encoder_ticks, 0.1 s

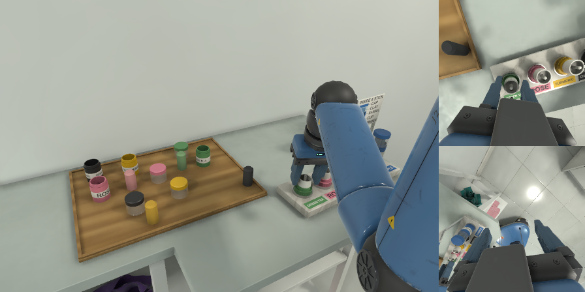R joints 0 38 77 0 -115 10, 637 -213 205, 0 0 -100, -17 -99 0, 94. L joints 1 -4 111 -1 -93 6, 462 230 65, 25 3 -97, 12 -99 0, 42. Torso joints 764. Base. Camera -103 397 475, 86 6 -51, 8 -100 1
2045,2483,2926,2048,737,2162,94,2064,2003,3311,2032,995,2111,42,764,0,0,2048

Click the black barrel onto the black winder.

2045,2483,2925,2048,737,2162,94,2064,2003,3322,2032,984,2110,42,764,0,0,2048
